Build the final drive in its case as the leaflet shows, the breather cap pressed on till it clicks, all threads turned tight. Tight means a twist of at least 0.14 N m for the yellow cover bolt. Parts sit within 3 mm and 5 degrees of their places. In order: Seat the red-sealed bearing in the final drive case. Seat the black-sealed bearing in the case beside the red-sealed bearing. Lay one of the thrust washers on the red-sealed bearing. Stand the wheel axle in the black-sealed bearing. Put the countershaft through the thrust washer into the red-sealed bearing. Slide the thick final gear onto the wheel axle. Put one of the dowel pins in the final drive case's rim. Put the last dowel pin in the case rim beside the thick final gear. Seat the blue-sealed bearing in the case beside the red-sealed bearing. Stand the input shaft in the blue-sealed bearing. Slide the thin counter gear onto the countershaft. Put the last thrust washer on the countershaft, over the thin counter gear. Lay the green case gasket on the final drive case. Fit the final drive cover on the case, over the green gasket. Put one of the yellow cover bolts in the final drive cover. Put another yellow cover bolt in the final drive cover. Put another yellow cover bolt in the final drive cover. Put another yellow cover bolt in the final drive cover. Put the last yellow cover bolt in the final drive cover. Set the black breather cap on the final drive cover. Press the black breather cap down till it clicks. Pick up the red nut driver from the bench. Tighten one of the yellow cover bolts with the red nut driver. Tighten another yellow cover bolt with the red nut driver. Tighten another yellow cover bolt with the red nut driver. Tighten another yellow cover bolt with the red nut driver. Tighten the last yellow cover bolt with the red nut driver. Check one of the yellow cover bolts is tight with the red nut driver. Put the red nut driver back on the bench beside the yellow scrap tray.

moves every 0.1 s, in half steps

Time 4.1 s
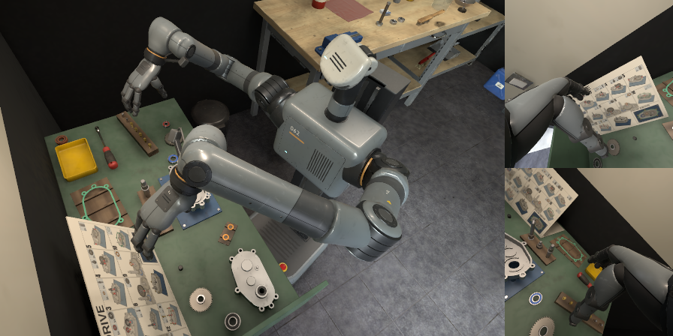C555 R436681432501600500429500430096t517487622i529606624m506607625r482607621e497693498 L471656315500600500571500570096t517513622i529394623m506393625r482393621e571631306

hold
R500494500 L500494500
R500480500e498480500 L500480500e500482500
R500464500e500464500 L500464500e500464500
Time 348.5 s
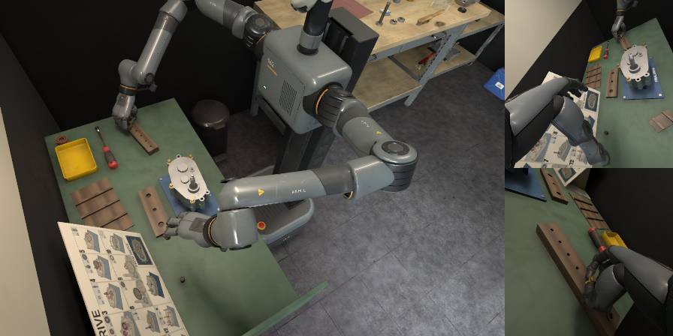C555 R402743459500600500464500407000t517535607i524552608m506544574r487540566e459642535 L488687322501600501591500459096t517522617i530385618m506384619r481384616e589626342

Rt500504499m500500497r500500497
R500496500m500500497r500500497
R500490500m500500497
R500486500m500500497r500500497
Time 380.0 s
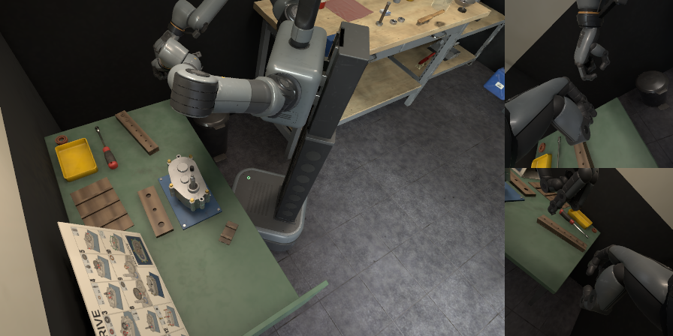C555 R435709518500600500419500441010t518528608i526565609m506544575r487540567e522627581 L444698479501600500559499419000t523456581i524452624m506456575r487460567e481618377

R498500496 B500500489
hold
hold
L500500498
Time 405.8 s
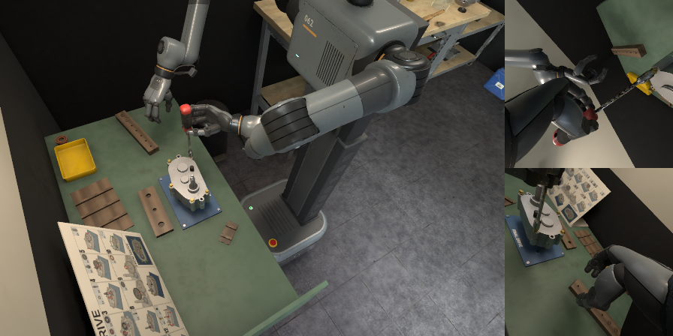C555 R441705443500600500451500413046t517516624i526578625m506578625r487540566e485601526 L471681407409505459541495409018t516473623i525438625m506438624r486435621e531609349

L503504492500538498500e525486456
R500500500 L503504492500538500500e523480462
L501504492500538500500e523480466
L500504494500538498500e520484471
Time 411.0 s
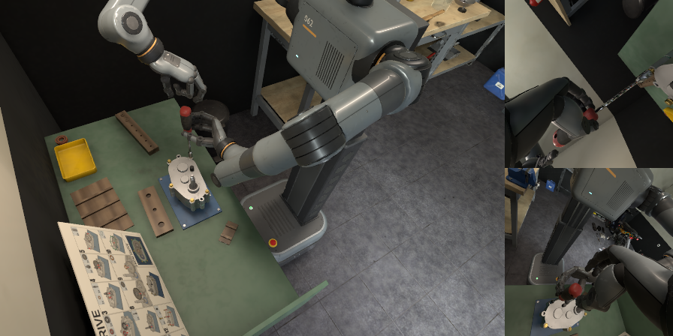C555 R469646406500600500600500498052t517513624i527581625m506581624r487540566e472573480 L471682407402505519481496402018t517473623i525438625m506439624r486436621e539601336

R500514500t500502500i500498500m500498500 L500500500e504502494
R502528500t500504500 Le511508487
R502536500t500506500i500497500m500498500r500500497 L500502500
R500538500t500502500i500499500r500500501 Le507508490
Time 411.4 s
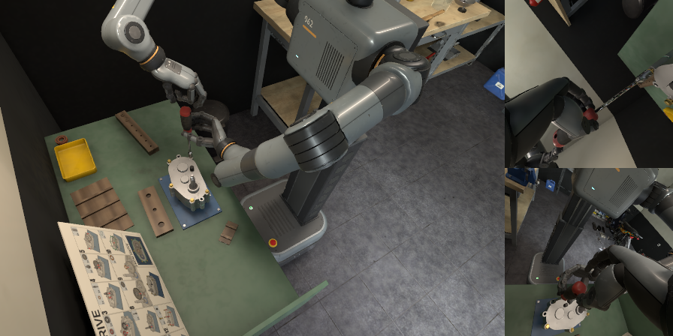C555 R470652406500600500600500497046t517517624i526579625m506579624r487540565e472575480 L471682407402505519481496402018t516473623i525438625m506439624r486436621e540602335

R498538500t500499500r500500501
R500538502
R500536500t500498500
R502536500
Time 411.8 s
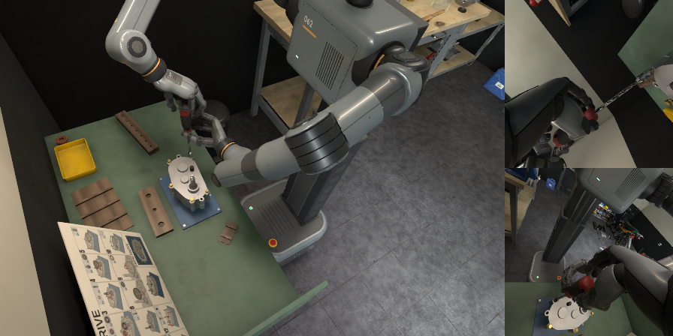C555 R469661406500600500600500497047t517515624i526578625m506579624r487540567e470579478 L471682407402505519481496402018t516473623i525438625m506439624r486436621e541603334

R502532500 L500500498
R500526500
R500514500
hold
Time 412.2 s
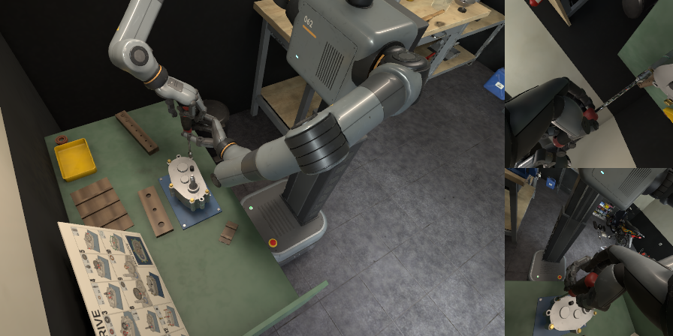C555 R470665406500600500600500497048t517515624i526579625m506579624r487540567e469582477 L471682406402505519481496402018t517473623i525438625m506439624r486436621e541603334

hold
Rt500503500i500497500m500497500
Rt500505500i500495500m500495500
Rt500505500m500495500
Rt500505500i500495500m500495500
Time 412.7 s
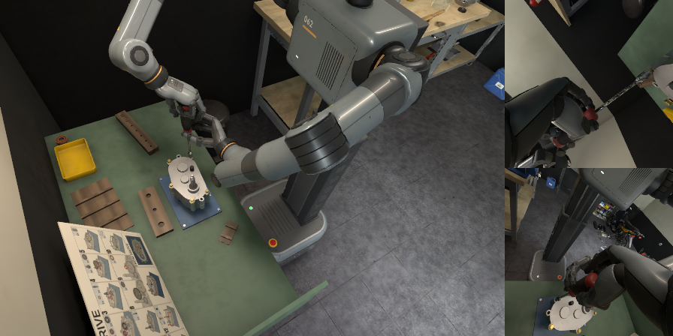C555 R470665406500600500600500497039t517519624i526574625m506574624r487540567e469582477 L471682406402505519481496402018t517473623i525438625m506439624r486436621e541603334

Rt500504500i500495500m500495500
Rt500504500i500495500m500495500
Rt500504500i500495500m500495500
Rt500504500i500495500m500495500
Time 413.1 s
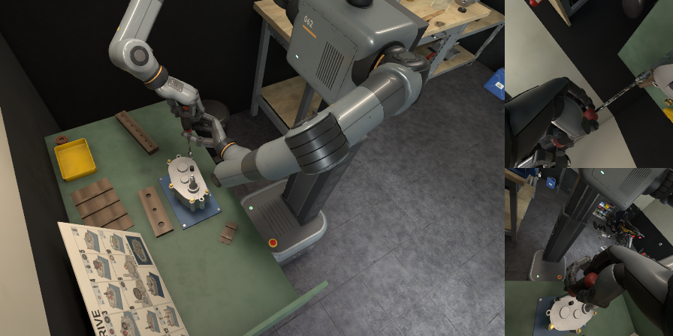C555 R470665406500600500600500497028t517524624i525568625m506568624r487540567e469582477 L471682406402505519481496402018t517473623i525438625m506439624r486436621e541603334

Rt500505500i500495500m500495500
Rt500505500i500500499m500495500
Rt500504499i500498499m500499499
Rt501510497i500495499m500497498r500500497
Rt501515496i499492499m500494497
Rt501515496i499492498m500493497r500500497
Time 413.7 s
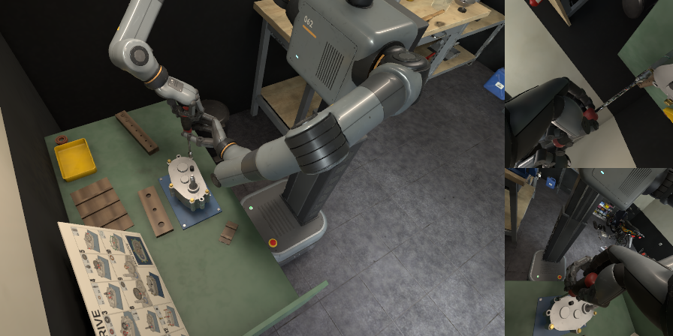C555 R470665406500600500600500497024t517526623i525566625m506566624r487540564e469582477 L471682406402505519481496402018t517473623i525438625m506439624r486436621e541603334

R500500500t501515496i499491498m500492497r500500497 Lt505463485i498521491r499505498
Rr500500497
Rr500500497
Rr500500497
Lr499504499
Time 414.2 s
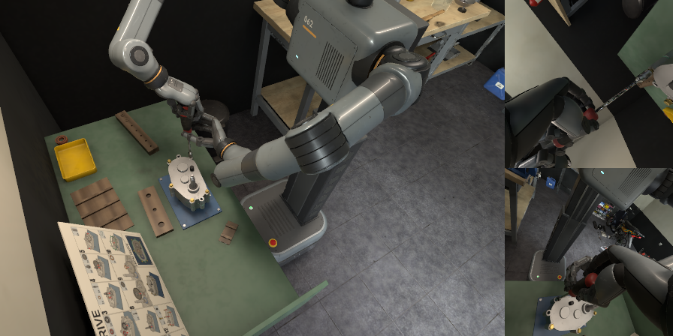C555 R470665406500600500600500497023t517526623i525566625m506566624r487540560e469582477 L471682406402505519481496402018t517473624i525438625m506439624r486436620e541603334

Rr500501497 Lt503471490i499516494m500510495r499503499
Lt501490498i500506499m500504499r500501500
Lt500501500i500499500m500499500r500499500
Rr500501499 Lt500501500i500499500
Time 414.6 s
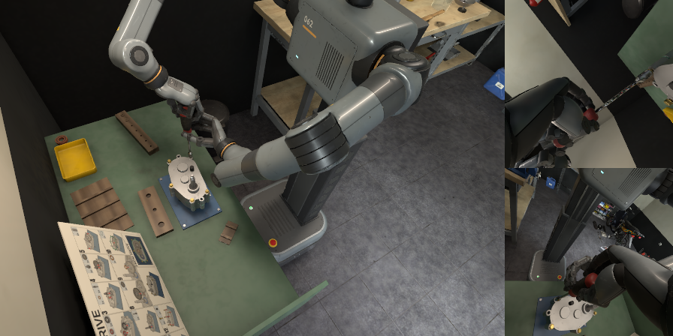C555 R470665406500600500600500497023t517526623i525566625m506566624r487541558e469582477 L471682406402505519481496402021t517475624i525437625m506438624r486436621e541603334

Lt500501500i500498500m500498500r500498500
Lt500501500i500498500m500498500r500497500
Lt500504500i501494500m500494500r499494500
Lt500509499i501489499m500489500r499489500
Lt500512499i501485499m500484500r499487501
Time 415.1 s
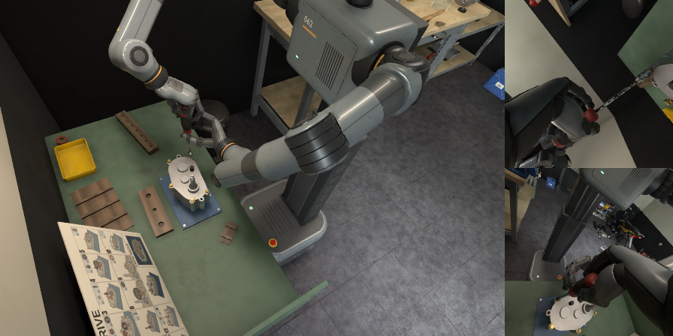C555 R470665406500600500600500497023t517526623i525566625m506566624r487542557e469582477 L471682406402505519481496402032t517480624i526430625m506431624r485429621e541603334

Lt500509500i501489500r499489500
Lt500504500r500495500
Lr500498500
hold
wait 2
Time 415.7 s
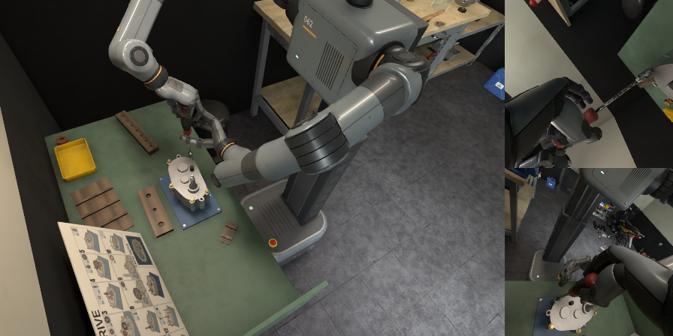C555 R470665406500600500600500497023t517526623i525566625m506566624r487542557e469582477 L471682406402505519481496402052t517488623i527419625m506419624r484419621e541603334

L502502502498492500500e513516487
L502502504496482502500e530534470
L504500504494472504500
L504500504492464503500
